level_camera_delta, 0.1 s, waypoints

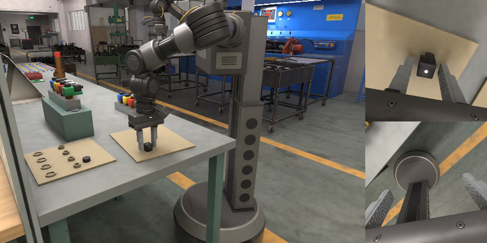R -129 90 1495, 0 100 0, -13 0 99, 110. L -121 374 815, 0 100 0, -78 0 -62, 40. Base. Camera 1253, 0 33 94, 100 0 0

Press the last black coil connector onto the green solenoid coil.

R499499500 L500501499500501500461 B501500500
